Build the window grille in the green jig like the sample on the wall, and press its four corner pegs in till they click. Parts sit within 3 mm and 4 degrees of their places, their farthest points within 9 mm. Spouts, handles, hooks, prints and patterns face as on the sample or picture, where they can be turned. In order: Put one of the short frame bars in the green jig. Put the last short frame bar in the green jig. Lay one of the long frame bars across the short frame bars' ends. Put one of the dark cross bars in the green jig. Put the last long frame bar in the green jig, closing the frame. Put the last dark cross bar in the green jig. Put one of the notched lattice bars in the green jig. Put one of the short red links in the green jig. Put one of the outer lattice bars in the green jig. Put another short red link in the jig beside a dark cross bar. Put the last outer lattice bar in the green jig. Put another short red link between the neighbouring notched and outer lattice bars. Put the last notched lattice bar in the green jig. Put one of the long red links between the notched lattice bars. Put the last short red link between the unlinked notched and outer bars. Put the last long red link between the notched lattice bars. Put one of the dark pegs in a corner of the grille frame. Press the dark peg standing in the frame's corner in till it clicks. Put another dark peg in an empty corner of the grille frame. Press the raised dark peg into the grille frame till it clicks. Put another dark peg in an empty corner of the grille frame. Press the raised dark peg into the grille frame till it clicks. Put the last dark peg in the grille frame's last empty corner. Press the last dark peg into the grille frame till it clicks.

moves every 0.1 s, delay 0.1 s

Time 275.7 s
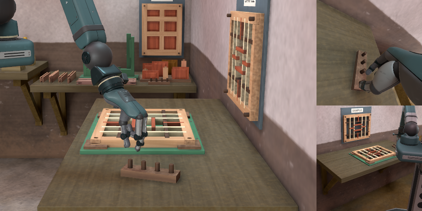C512 R484578513498600499575501433011t515528625i515565626m507543574e423453566

R498503492499501500500
R499501497
hold
hold
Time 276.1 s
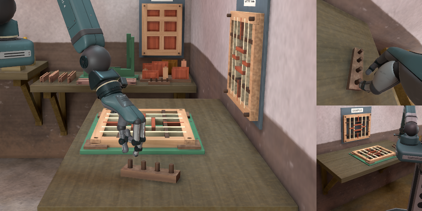C512 R484579510499600499574500432011t515528625i515565626m507543574e423456564

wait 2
R500506500
R500512501
R500515501
R500513500t500505500i501494500
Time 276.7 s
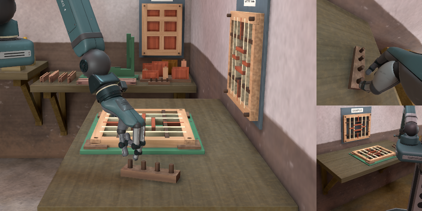C512 R484582510499600499574500432011t515528625i515565626m507543574e423457563

R500509500
R500505500t500505500i501494500
R500503500t500505500i500494500
Rt500505500i500494500
